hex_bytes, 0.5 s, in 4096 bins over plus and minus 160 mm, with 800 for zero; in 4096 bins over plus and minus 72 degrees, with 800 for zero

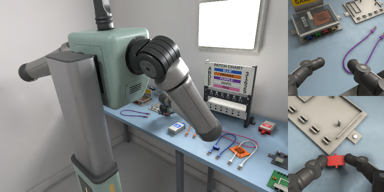R 102 630 1116, 10 76 64, 99 -13 0, 24, tips 0 -22 145, 23 92 138, 0 20 146, -23 92 138. L -257 495 1274, 69 70 19, 27 0 -96, 34, tips 0 27 145, 23 -100 131, 0 -25 147, -23 -100 131. Base. Camera 660, -4 40 91, 100 9 0

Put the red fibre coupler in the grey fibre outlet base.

AC17307A099D84C61EED8800800800800800800800800800800800800800800800800800800BAD800800800800800800800800800800800800800800800
